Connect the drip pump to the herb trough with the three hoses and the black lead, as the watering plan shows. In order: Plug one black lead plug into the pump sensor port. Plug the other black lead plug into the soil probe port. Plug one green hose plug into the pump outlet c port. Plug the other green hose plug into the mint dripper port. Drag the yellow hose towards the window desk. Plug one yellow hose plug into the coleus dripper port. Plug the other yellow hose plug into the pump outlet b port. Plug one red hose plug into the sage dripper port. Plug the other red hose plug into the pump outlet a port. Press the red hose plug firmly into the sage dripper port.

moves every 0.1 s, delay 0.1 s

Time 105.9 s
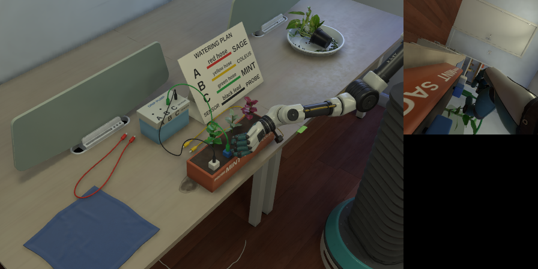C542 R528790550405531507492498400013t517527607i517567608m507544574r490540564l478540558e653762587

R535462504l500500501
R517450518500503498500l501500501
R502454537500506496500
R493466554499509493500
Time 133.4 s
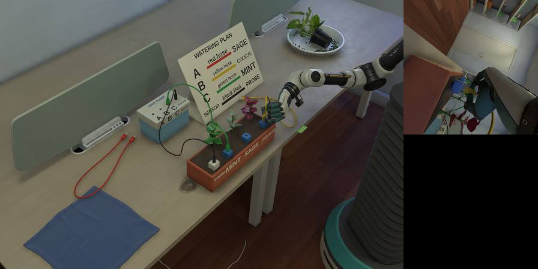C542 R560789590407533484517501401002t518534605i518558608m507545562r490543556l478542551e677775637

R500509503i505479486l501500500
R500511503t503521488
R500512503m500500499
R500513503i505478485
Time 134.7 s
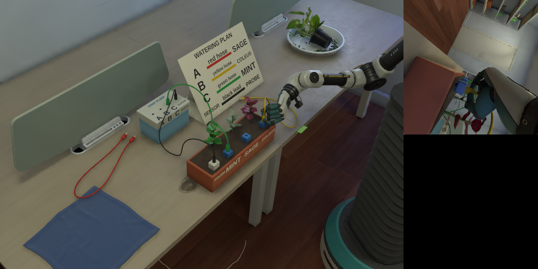C542 R559791591407533484517500401001t518536605i518558608m507545562r490543556l478542551e677774637

Rt501513493i504483490
Ri504484490
hold
Rt500507497i502491496
Rt500501500i500499500
Rt500498500i500502500
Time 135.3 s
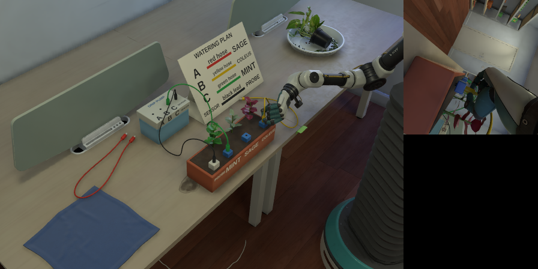C542 R559791591407533484517500401002t518535605i518558609m507545562r490543556l478542551e677774637

Rt500496500i499504499
Rt499490500i499509499m500499503r500499502l500499501
Rt499490501i499509499m500499506r500498506l501497503
Rt499496500i499506499m500500507r500499504l500499504
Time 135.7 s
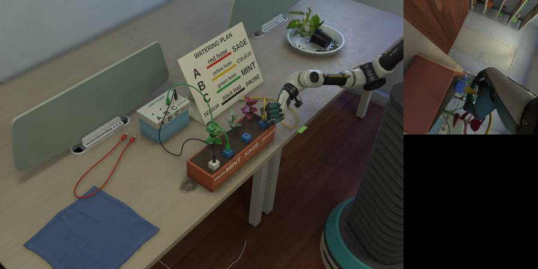C542 R559790591407533484517501401009t518530606i518564608m507545563r490543556l478542551e677774637

Rt499500501i500501500m500500506r500497504l500499503
R507498500i500499500m500500506r500498504l500501504
R517497502
R531496504
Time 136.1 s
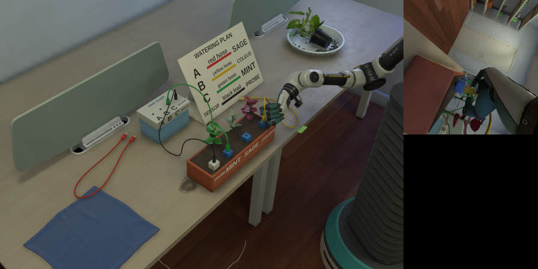C542 R560790591407533484517501401016t517525607i517569608m507544571r490540562l478540556e677774637

R543495507r500500502l500500501
R544485510500501499500
R534467514500503497500r500501501l500499501
R518458518498508494500r500501501
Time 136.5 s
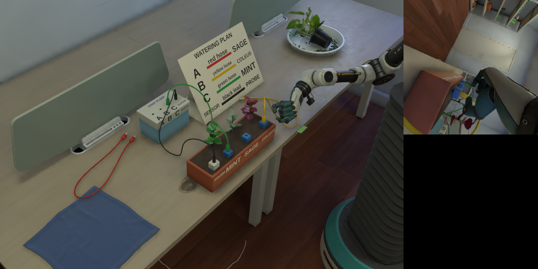C542 R574788594407533485516501401016t517526607i517569608m507544574r490539565l478540558e690773647

R503467522494514490500
R493480525491518486500l501500501
R488489526490521485500
R486493526489522485500l501499501
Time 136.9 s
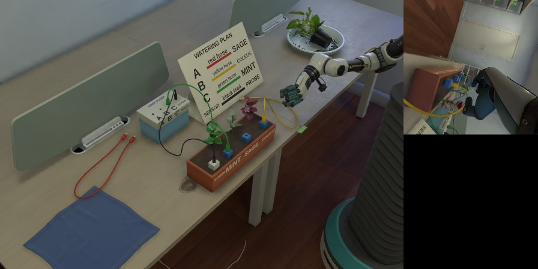C542 R578776603411545496500493400016t517526607i517569608m507544574r490540566l478540559e692767658

R487497527488523485500
R487498528488524486500
R488499527488524488500
R489500526488524489500
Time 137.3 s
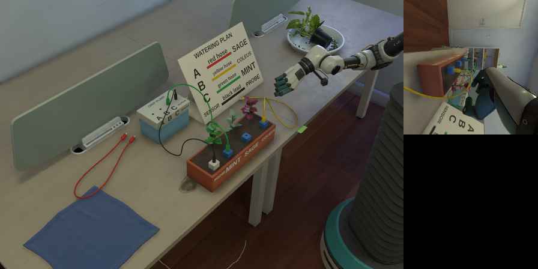C542 R573775615423563513468481407016t517526607i517569608m507544574r490540566l479539560e688765659

R490500526487525489500
R490500526487525490500
R490499526487525492500
R491500526487525493500
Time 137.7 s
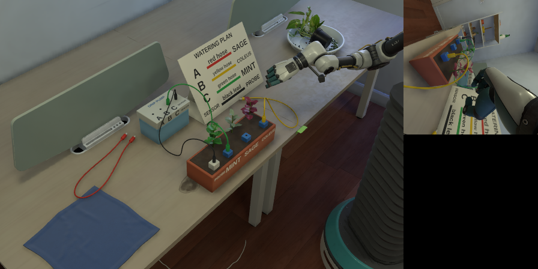C542 R569776626440576524437473427016t517526607i517569608m507544574r490540566l479539560e685765659

R492500526487526494500
R493500525486526495500
R493500524486526496500
R493500524486526496500
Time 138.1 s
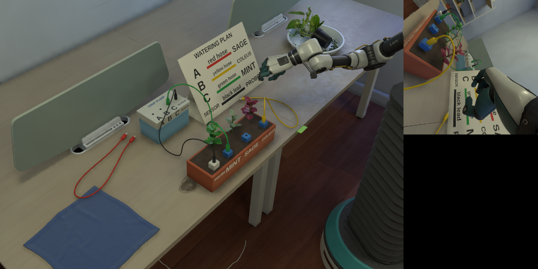C542 R566777637456586526415469458016t517526607i517569608m507544574r490540566l479539560e681765658

R494501524487526497500
R495501523487526498500
R496501523487526499500
R497501522487526499500
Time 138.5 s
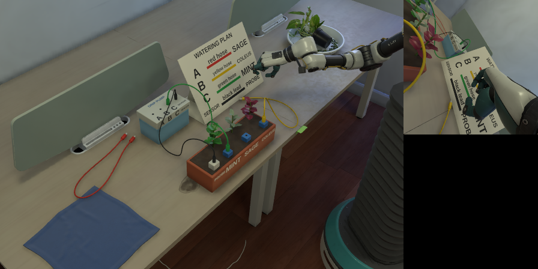C542 R564779646468592523405468497016t517526607i517569608m507544574r490540566l479539560e677765656

R497502522487526500500
R497503521487526500500
R498503520488526501500
R499502519488526501500
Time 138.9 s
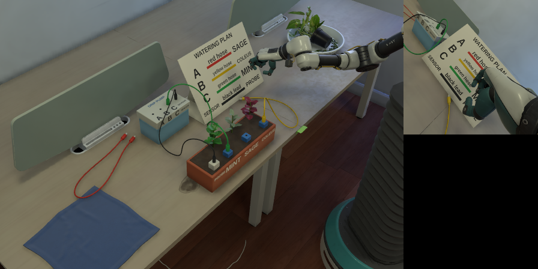C542 R563780655476596515411472535016t517526607i517569608m507544574r490540566l479539560e673764654

R500503518488526502500
R500503518489527502500
R501504518489528503500
R501502516490527503500
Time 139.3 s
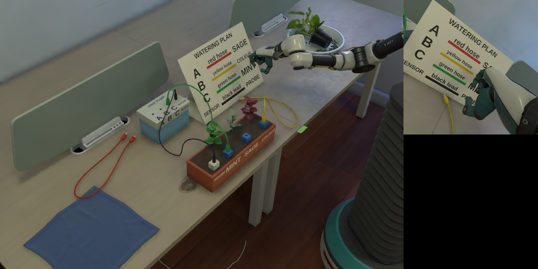C542 R562782662478597507430479568016t517526607i517569608m507544574r490540566l479539560e668764651

R503503515490527503500
R503502514491527504500
R504502514492527505500
R504500514493528506500
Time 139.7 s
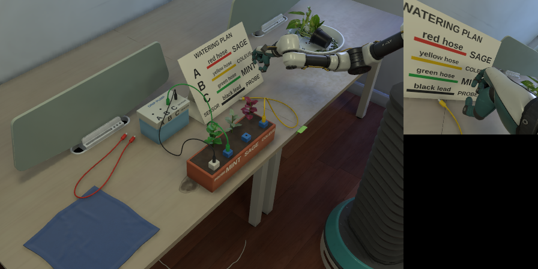C542 R563784669475597502461488591016t517526607i517569608m507544574r490540566l479539560e663763648

R505499514494528506500
R506497513495528507500
R506494514497528508500
R506491514499526509500
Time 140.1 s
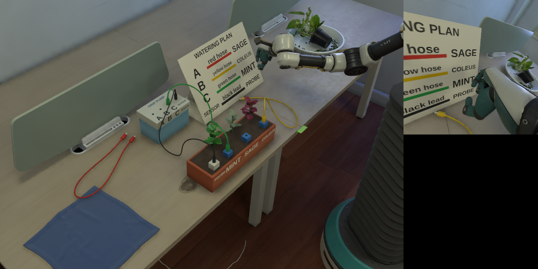C542 R564784674467594504498495600016t517526607i517569608m507544574r490540566l479539560e659762645

R505490512501521508500
R505492508501514506500
R503495504501507503500
hold
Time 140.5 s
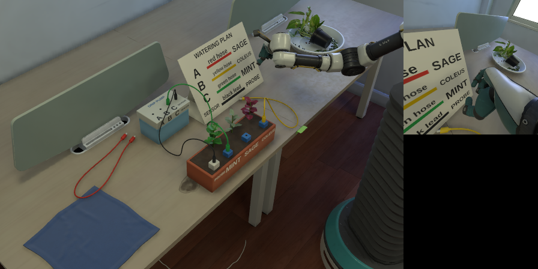C542 R565782680460591514527497596016t517526607i517569608m507544574r490540566l479539560e656760643

hold
hold
B500500504
B500499518
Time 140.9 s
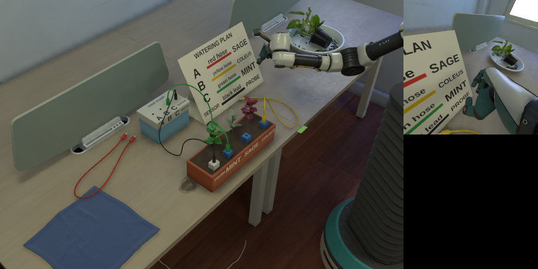C542 R565781680460590516530496595016t517526607i517569608m507544574r490540566l479539560e655760643

B501497536
B501496552
B501495562
B501495565
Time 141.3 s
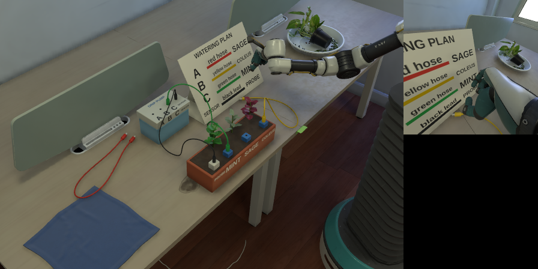C542 R553781663458590511519497598016t517526607i517569608m507544574r490540566l479539560e648760638

B501496560
B501497549
B501498534
B500499515
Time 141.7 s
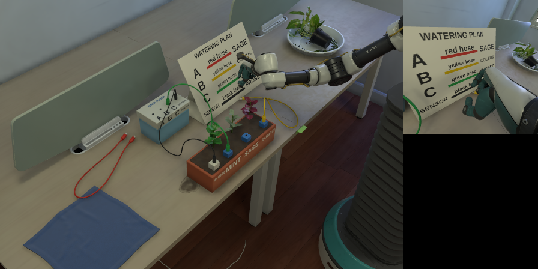C542 R539781637457590505503496600016t517526607i517569608m507544574r490540566l479539560e637760626

hold
hold
hold
hold
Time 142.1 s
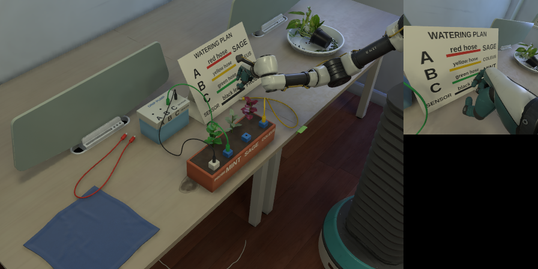C542 R539781635457590504501496600016t517526607i517569608m507544574r490540566l479539560e635760624

hold
R505505505500503500500
R510511511499506500500
R518518519498509501500
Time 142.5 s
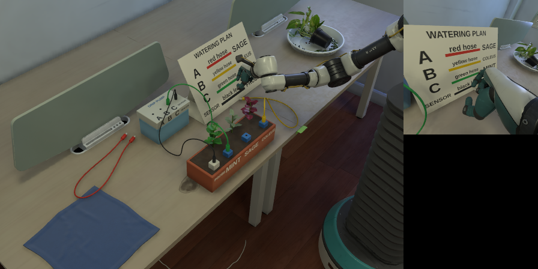C542 R539783636457590505504497600016t517526607i517569608m507544574r490540566l479539560e635760624

R524521524497512502500
R531527528497516502500
R536532530497519501500
R536535529499519501500
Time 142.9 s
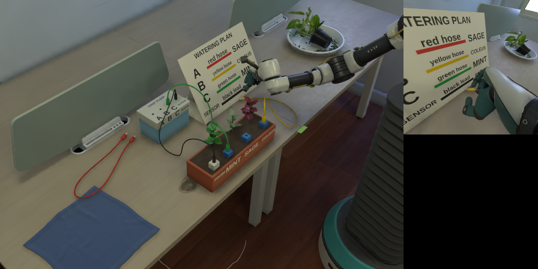C542 R549793646456590509522501598016t517526607i517569608m507544574r490540566l479539560e641762632

R533537528500517501500
R522537524501513501500
R512535519502508501500
R503526510502504500500
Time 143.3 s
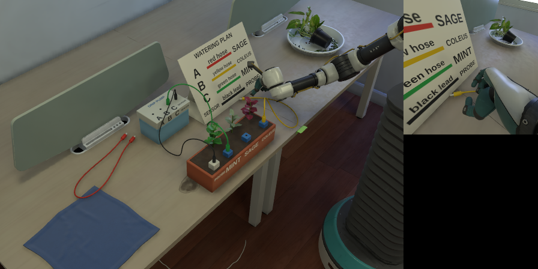C542 R560808657458589518542501591016t517526607i517569608m507544574r490540566l479539560e648764639

R499517504
R498507500
hold
hold
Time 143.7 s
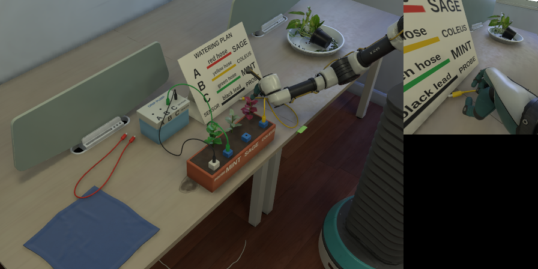C542 R559815659459589520543500590016t517526607i517569608m507544574r490540566l479539560e648766635

hold
hold
R494503503500499500500
R487508506500498500500
R483511508500497500500
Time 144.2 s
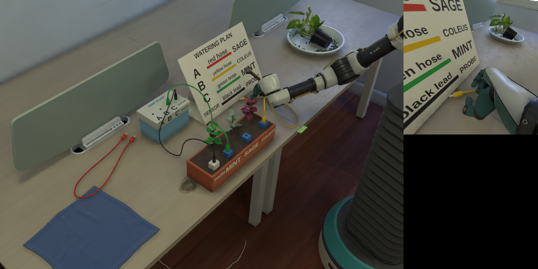C542 R558816659458589520543500590016t517526607i517569608m507544574r490540566l479539560e647766635

R484512508500497500500
R489513505
R495513502
R500510500
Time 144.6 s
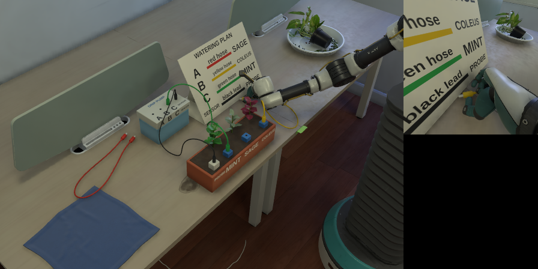C542 R552822662458589518540500592016t517526607i517569608m507544574r490540566l479539560e642764629

R501506500500499500500
R501502498500496500500
R502499496500493501500
R503499493500490501500
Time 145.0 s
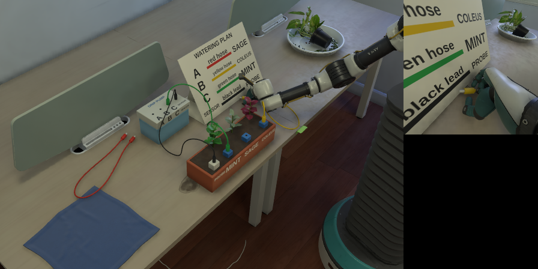C542 R552824662458589517537500593015t517526607i517569608m507544574r490540566l479539560e641764627

R504499490500487500500
R504499488500485500500
R503500489500485500500r500500499
R502500493500490500500
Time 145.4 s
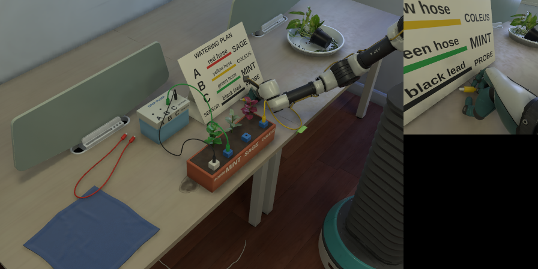C542 R552824658455589509520500598015t517526607i517569608m507544574r490540566l479539560e647767632

R501501497500495500500t500499500
hold
hold
R500501502500490507500t499499500
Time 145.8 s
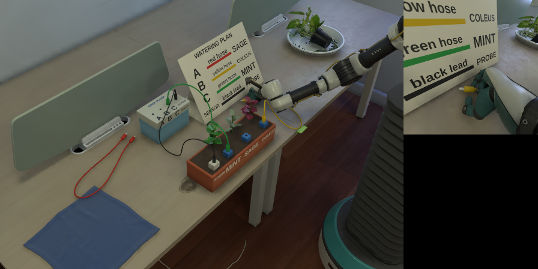C542 R553824657455589507513500599015t518526606i517568608m507544574r490540566l479539560e650767635

R500501504500482512500i500499500
R501501505500484510500
Rr500500501
hold
